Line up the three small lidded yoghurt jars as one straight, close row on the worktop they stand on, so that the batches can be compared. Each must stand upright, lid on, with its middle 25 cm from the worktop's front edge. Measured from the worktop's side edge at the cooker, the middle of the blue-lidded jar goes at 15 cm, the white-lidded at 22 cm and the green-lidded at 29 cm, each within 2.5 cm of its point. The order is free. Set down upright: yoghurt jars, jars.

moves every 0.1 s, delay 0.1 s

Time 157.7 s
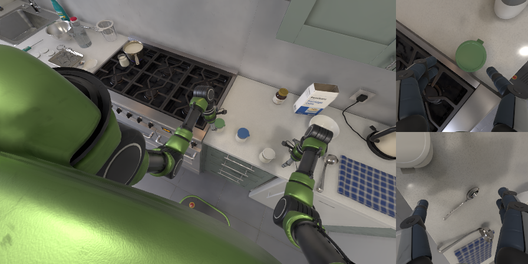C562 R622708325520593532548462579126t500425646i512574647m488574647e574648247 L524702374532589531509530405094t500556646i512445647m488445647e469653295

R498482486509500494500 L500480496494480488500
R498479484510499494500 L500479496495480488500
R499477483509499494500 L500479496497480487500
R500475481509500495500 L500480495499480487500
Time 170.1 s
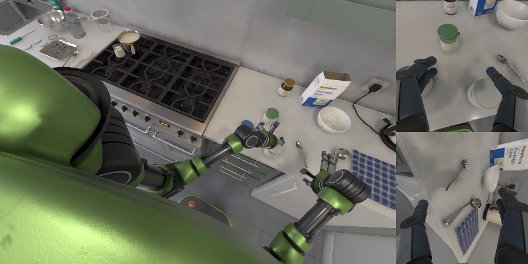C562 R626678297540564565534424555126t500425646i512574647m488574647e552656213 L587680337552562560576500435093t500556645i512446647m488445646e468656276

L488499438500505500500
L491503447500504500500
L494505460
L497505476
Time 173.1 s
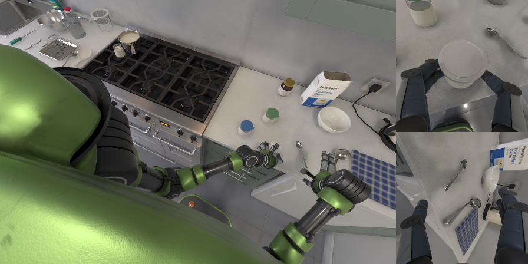C562 R626678297540565565534424555126t500425646i512574647m488574647e552656213 L593698325555562556572500430054t500535645i512465647m488463647e469656275

L499476503500502500500
L498468505
L498472504500502500500
L498482502
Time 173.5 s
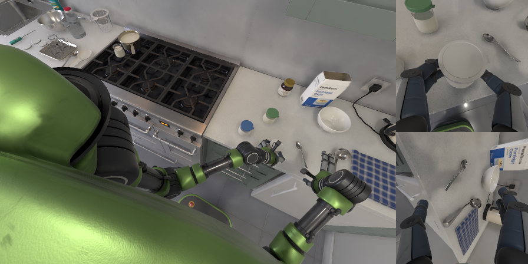C562 R626678297540565565534424555126t500425646i512574647m488574647e552656213 L593692326556562555570500429054t500535645i512465647m488463647e469656275

hold
hold
hold
hold
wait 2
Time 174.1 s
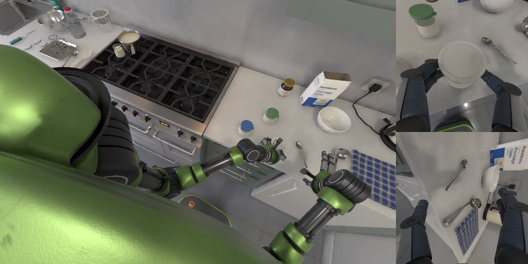C562 R626678297540565565534424555126t500425646i512574647m488574647e552656213 L593689326556562555570500428054t500535645i512465647m488463647e469656275

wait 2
L498485503
L497472509500502499500
L494461524500505499500
L490461540500510500500
L487467555501513500500
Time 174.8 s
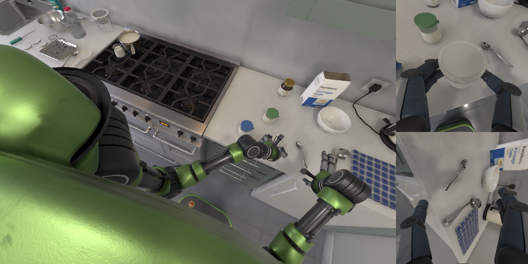C562 R626678297540564565534424555126t500425646i512574647m488574647e552656213 L592681331558562553568499426054t500535645i512465647m488463647e471655278

L485476564501516500500
L484485569501518500500
L484492570500519500500
L484497571500520500500
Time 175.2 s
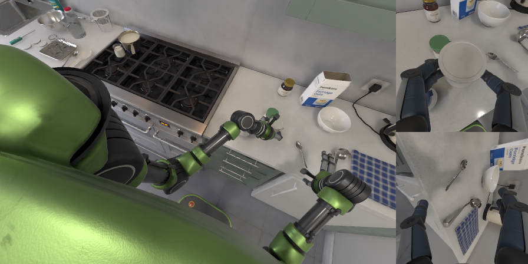C562 R626678297540565565534424555126t500425646i512574647m488574647e552656213 L589674348565562544556500417054t500535645i512465647m488463647e476654285

R499499499 L484501571500519500500
L485507570501518500500
L486516566501517499500
L491531551500514499500
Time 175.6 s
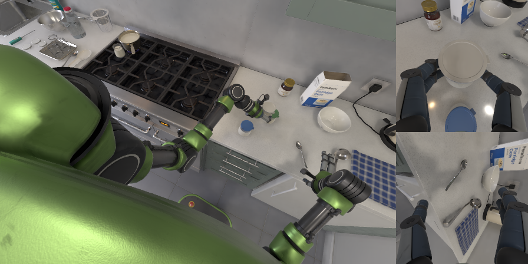C562 R626678297540565565534424555126t500425646i512574647m488574647e552656213 L584675371573562528536500407054t500535645i512465647m488463647e484647303

L496544534500510500500
L500548516500506500500
L502544504
L502533498
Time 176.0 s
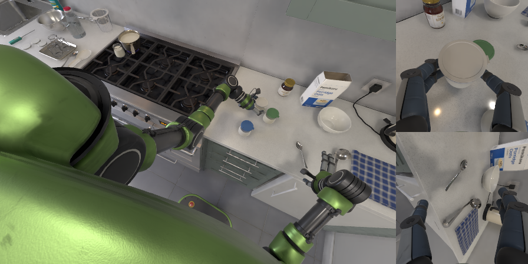C562 R626678296540565565534424555126t500425646i512574647m488574647e552656212 L583689385577561518523499403054t500535645i512465647m488463647e491635321

L502523496
L501515497
L501508498
L500504499
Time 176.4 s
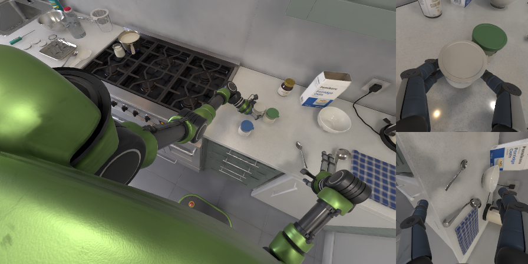C562 R626678297540565565534424555126t500425646i512574647m488574647e551656212 L584697384577561518522500403054t500535645i512465647m488463647e493632324

hold
hold
hold
hold
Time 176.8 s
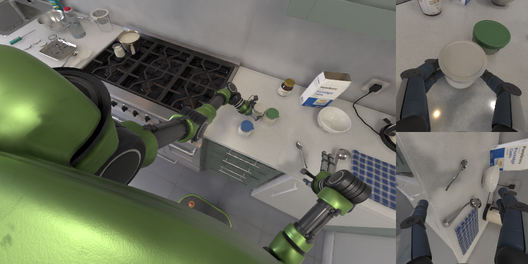C562 R626678297540565565534424555126t500425646i512574647m488574647e552656212 L584698384577561518522500403054t500535645i512465647m488463647e493631324

Lt500491499i500508499m500508499
L499498499t500499500i500501500m500501500
Lt500501500i500498500m500498500
L498498499t500502500i500497500m500497500
Lt500503500i500496500m500496500
L498498499t500509500i500493500m500492500
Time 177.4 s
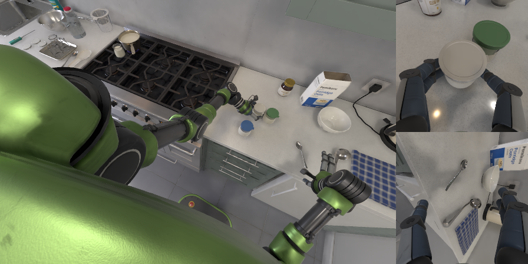C562 R626678297540565565534424555126t500425646i512574647m488574647e552656212 L584698384577561518522500403060t500538645i512462647m488460647e493632324

L497497498t500517500i500485500m500485500
L496497498t500517500i500485500
L493494497t500511500
L489490496
